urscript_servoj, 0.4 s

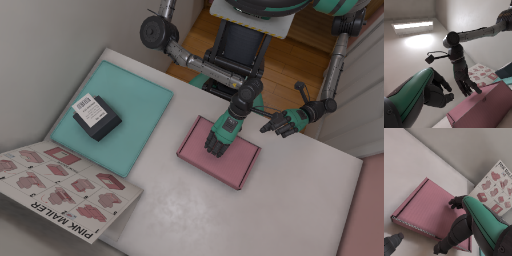R joints 60 6 -77 93 21 -98 85, 462 86 902, -3 0 -100, 98 -18 -3, 96, tips 15 -15 121, 21 108 123, 5 102 126, -12 110 120, -28 107 100. L joints -28 20 12 117 132 -44 -106, 395 186 947, 68 -59 -43, -31 29 -90, 0, tips 15 -38 124, 16 -56 125, 6 -44 74, -10 -40 66, -22 -39 60. Torso joints 303. Base. Camera 685 61 1696, -26 -12 -96, -39 92 -1
servoj([1.0471, 0.1123, -1.3395, 1.6154, 0.3587, -1.7047, 1.4748]) # right
rq_move(0) # right
set_thumb([0.015, -0.015, 0.121]) # right
set_index([0.021, 0.108, 0.123]) # right
set_middle([0.005, 0.102, 0.126]) # right
set_ring([-0.012, 0.110, 0.120]) # right
set_little([-0.028, 0.107, 0.100]) # right
servoj([-0.4809, 0.3532, 0.2042, 2.0438, 2.3080, -0.7729, -1.8508]) # left
rq_move(255) # left
set_thumb([0.015, -0.038, 0.124]) # left
set_index([0.016, -0.056, 0.125]) # left
set_middle([0.006, -0.044, 0.074]) # left
set_ring([-0.010, -0.040, 0.066]) # left
set_little([-0.022, -0.039, 0.060]) # left
set_torso([0.303])
set_base([0.000, 0.000, 0.0000])

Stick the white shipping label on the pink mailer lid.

servoj([1.0873, 0.1264, -1.3004, 1.6579, 0.4225, -1.7566, 1.4540]) # right
set_thumb([0.015, -0.016, 0.121]) # right
set_middle([0.004, 0.109, 0.124]) # right
servoj([-0.4800, 0.3541, 0.2040, 2.0437, 2.3078, -0.7721, -1.8499]) # left
set_ring([-0.010, -0.040, 0.067]) # left
set_little([-0.021, -0.039, 0.059]) # left
set_base([0.000, 0.000, -0.0002])
